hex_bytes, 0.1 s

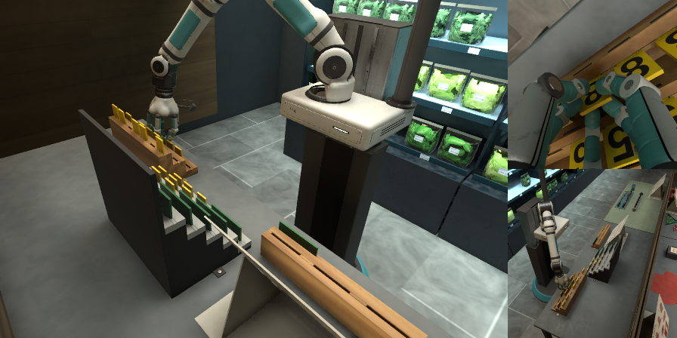R -310 557 1057, -10 99 -10, -73 -14 -67, 22, tips 0 -18 147, 18 -6 147, 11 16 147, -11 16 147, -18 -6 147. Base. Camera 627, 2 55 84, 100 -3 0

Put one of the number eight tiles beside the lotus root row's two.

800800800800800800EDC8008197FA7EB8067FA7F87F07FA80C7F07FA8178067FA800800800
